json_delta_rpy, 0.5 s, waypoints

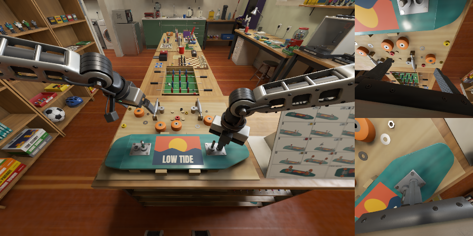R 368 -168 71, 1 0 -100, -50 -87 -1, 0. L 478 151 171, 45 -15 -88, 31 95 0, 110. Base. Head 0 45. Camera 119 0 470, 71 0 -71, 0 -100 0

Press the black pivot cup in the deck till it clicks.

{"right": {"position": {"x": 0.1, "y": -1.0, "z": -15.0}, "rotation": {"roll": 0.1, "pitch": 0.3, "yaw": 0.0}}, "left": {"position": {"x": 1.3, "y": 0.2, "z": -0.5}, "rotation": {"roll": 0.0, "pitch": 0.1, "yaw": 0.0}}, "base": {"forward": 0.1, "left": 0.0, "turn_left": 0.0}, "head": {"pan": -0.1, "tilt": -0.1}}
